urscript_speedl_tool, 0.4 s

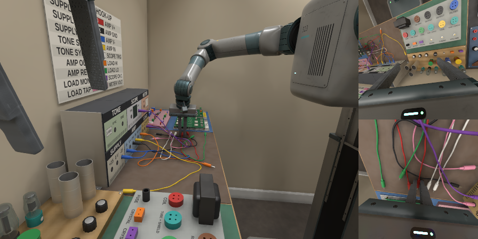R 27 352 958, 2 95 31, -100 0 7, 11. L -135 53 237, 0 94 33, -16 33 -93, 128. Base. Camera 367, 1 28 96, 100 -3 0

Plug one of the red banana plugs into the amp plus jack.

speedl(in_tool([0.027, 0.010, -0.106, -0.07, 0.00, -0.18]), a=5) # right
rq_move(254) # right
speedl(in_tool([0.000, 0.000, 0.000, 0.00, 0.00, 0.00]), a=5) # left
rq_move(0) # left
set_base([0.000, 0.000, 0.000])
